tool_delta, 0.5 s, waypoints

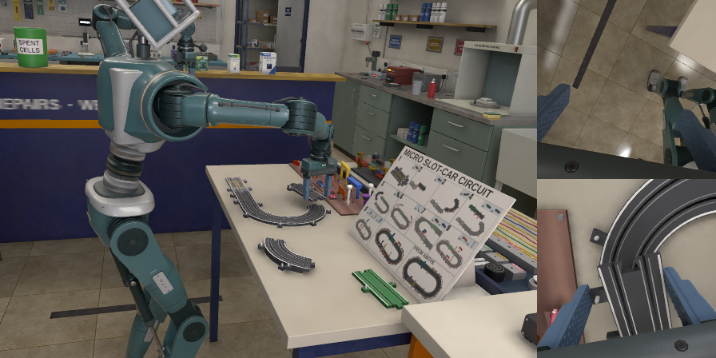R 192 535 1432, 0 100 -1, -88 0 -48, 72. L -318 262 1908, 0 100 0, 50 0 -86, 110. Base. Camera 581, 2 33 95, 100 -6 0

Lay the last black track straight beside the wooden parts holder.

R459476523501499529489 L500500500 B500500500
